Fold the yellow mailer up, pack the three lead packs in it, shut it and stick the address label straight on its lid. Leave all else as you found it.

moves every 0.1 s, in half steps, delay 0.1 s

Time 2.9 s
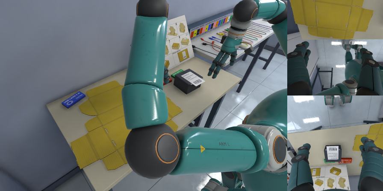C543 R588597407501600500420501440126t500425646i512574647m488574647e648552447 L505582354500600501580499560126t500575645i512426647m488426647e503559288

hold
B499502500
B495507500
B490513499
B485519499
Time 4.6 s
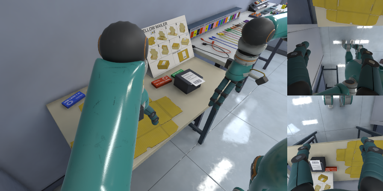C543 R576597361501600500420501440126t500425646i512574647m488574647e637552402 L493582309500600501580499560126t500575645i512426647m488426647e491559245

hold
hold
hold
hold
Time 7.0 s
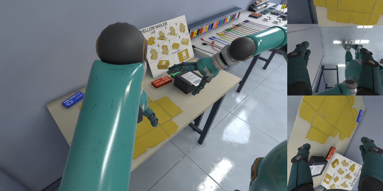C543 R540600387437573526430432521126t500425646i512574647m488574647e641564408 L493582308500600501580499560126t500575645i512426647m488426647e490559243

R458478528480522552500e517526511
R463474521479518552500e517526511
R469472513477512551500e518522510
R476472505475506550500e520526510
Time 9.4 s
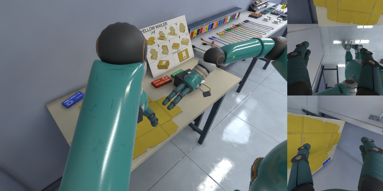C543 R526609363435565459472430434126t500425646i512574647m488574647e635575410 L493582308500600501580499560126t500575645i512426647m488426647e490559243

R499540580549508481500e479496493
R502528579544510483500e483492493
R505518578540514486500e485494494
R504510573538514488500e485496494
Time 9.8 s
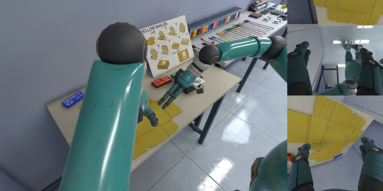C543 R526618381444582489459461417126t500425646i512574647m488574647e630574409 L493582308500600501580500560126t500575645i512426647m488426647e490559243

R504504569533514488500e485496494
R506500563529514488500e487496495
R506496552525512491500e489496495
R505494545522512494500e491498496
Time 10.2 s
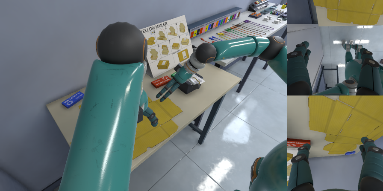C543 R527619397452586515448486416126t500425646i512574647m488574647e628574408 L493582308500600501580499560126t500575645i512426647m488426647e490559243

R506494537519510495500e491498496
R506494528515508495500
R502496520510506498500
R501496513505504498500
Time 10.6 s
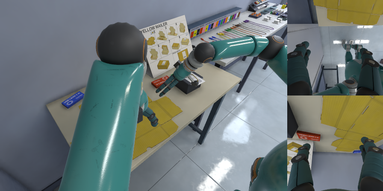C543 R529618405456585529442498418126t500425646i512574647m488574647e626573407 L493582308500600501580499560126t500575645i512426647m488426647e490559243

R502500505503502499500
hold
R500500500
hold
Rt500502500i500499500m500499500 Lt500498500i500502500m500502500
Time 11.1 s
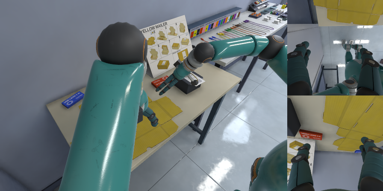C543 R529617406457585531441500419126t500425646i512574647m488574647e626572407 L493582308500600501580499560126t500575645i512426647m488426647e490559243

R497506503t500510500i500490500m500490500 L487512510503482499500t500490500i500510500m500510500
R494516510t500512500i500488500m500488500 L468528524504456500500t500488500i500512500m500512500e490516509
R492522514t500510499i500489499m500489499 L456538532507442499500t500489500i500511500m500511500e486524514
R489522515t500508499i500490499m500490499 L453540535507438499500t500492500i500511500m500511500e488522508
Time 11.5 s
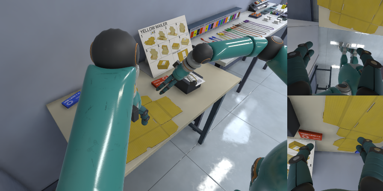C543 R528620407457585531441500419110t500436646i512563647m488563647e625573407 L488586312500600503566498575110t500564646i512437647m488437647e489560244

R489518515t500506500i500489500m500489500 L456536534509440499500t500494500i500511500m500511500
R492518514t500506500i500488500m500488500 L458536533508440501500t500495500i500511500m500511500
R492522514t500506500i500487500m500487500 L456536532506440500500t500494500i500511500m500511500
R489522515t500507500i500488500m500488500 L456538534507438499500t500493500i500511500m500511500
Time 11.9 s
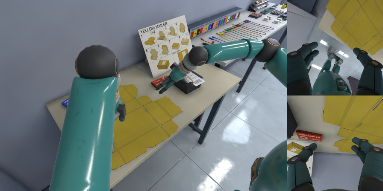C543 R526624411457585531441500419089t500444646i512549647m488549647e624576407 L478594319498600508525492597089t500556646i512450647m488450647e487564246

R490520513t500508500i500488500m500488500 L456538534509438499500t500492500i500511500m500511500
R490518513t500509500i500488500m500488500 L456538532508440501500t500491500i500512500m500512500
R490520513t500509500i500494500m500494500 L456536532508440501500t500491500i500511500m500511500
R492520514t500509500i500495500m500495500 L456536534509440499500t500491500i500505500m500505500e497496523
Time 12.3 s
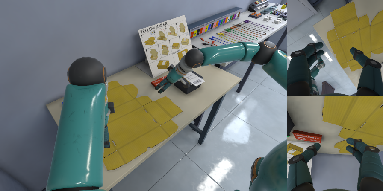C543 R524628414457585531441500419064t500454646i512535647m488535647e622579407 L469602327495599512479487597066t500547646i512464647m488464647e486565249

R492520514t500509500i500496500m500496500 L455538535510440498500t500491500i500504500m500504500
R491518511t500504500i500499500m500499500 L453540535511440494500t500493500i500501500m500501500
R491518511t500508499i500492499m500492499 L450544536513442490500t500493499i500508499m500508499
R493516512t500505500i500499500m500499500 L447544539516442487500i500501500m500501500
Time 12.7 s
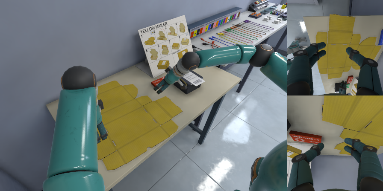C543 R522633416457585531441500419053t500462646i512532647m488532647e621582407 L458611335492598517438482576051t500537646i512468647m488468647e485565255

R493516512t500505500 L446544541517442485500t500493499i500505499m500505499
R494516510 L447546539517444485500t500498500i500498500m500498500
R494516508i500501500m500501500 L445546538519444486500
R494516508 L445546538519444486500i500497500m500497500
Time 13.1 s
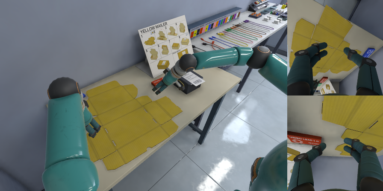C543 R520636419457585531441500419045t500468645i512530647m488530647e619584407 L447621344495597526410485540043t500531645i512471646m488471646e483569262

R494514508 L449544539517444485500e497514538
R494512508 L449544539517444485500
R494512508 L448546541516446487500
R495514507 L451554540515452489500
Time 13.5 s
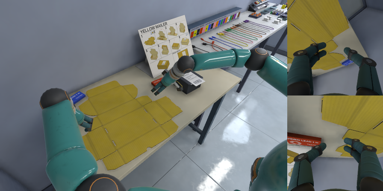C543 R519639421457585531441500419045t500468645i512530647m488530647e618586407 L435631353493593535400494497045t500532645i512469646m488469646e482573271

R495514507 L459554537511468494500
R495514507 L471552533505484498500
R496510505 L484536524
L494516508
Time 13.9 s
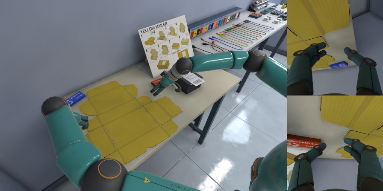C543 R518642422457585531441500419045t500468645i512530647m488530647e617588406 L427642361490592539403500476046t500532645i512469646m488469646e481581282

hold
L501498498500500500500
hold
hold
L500500500
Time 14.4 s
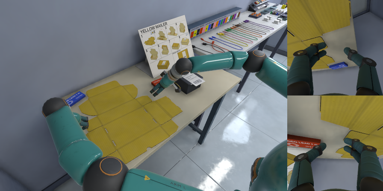C543 R518642422457585531441500419045t500468645i512530647m488530647e617588406 L426643361490591539403500476046t500532645i512469646m488469646e482583283

R500506500 L500506500
R497524497 L497524501
R496540494 L497538501
R497536497 L498534499
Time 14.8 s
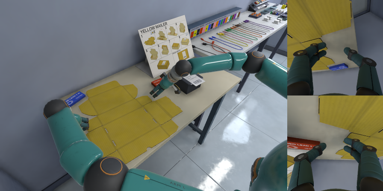C543 R517646422457585531441500419045t500468645i512530647m488530647e617589406 L426646361490591539403500476046t500532645i512469646m488469646e482584284

R499524497 L500522500
R500510500 L502510501
hold
hold
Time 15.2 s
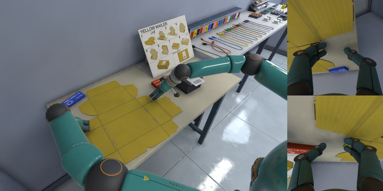C543 R517649422457585531441500419045t500468645i512530646m488530647e616592406 L426649361490591540403500476045t500532645i512470646m488469646e481586284

R504506495501498498500i500501501 L505506493i500498501
R510504491 L511506483i500498502
R521504481501496498500 L524506469499496502500i500497502
R529504471500494500500 L537506457i500496502
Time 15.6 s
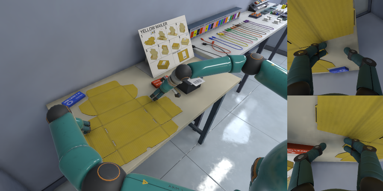C543 R518649420456585531442500419045t500468645i512530646m488530647e617592407 L428649360490591540403500475044t500532645i512471646m488469646e481585281

R540506462498494499500 L551506439498494499500
R547506455499492497500e541486515 L563508427498492499500i500495502
R552504452501492498500i500502501 L570508421498492499500i500494501
R550504452501492498500 L569508423498492499500
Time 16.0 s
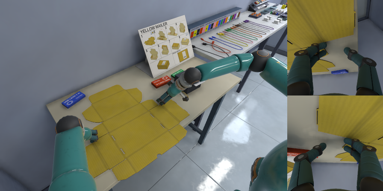C543 R526649413455584529446499416045t500468645i512530647m488530647e624590410 L438649349488591539404500470045t500532645i512471646m488469646e480578263

R543506459499492497500 L559508436498494499500i500494501
R534506466499494497500 L547508448498496499500
R523506477501496498500 L532508464498496499500
R515506485i500502500 L521508476
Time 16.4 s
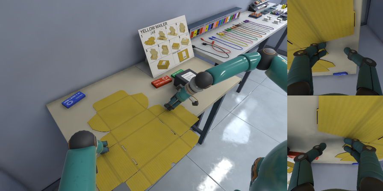C543 R535649404453584526450500413045t500468645i512530647m488530647e632589412 L451649334486591539406500465046t500532645i512469647m488469646e483576245

R508506492499498497500
L504508495
L502508496
hold
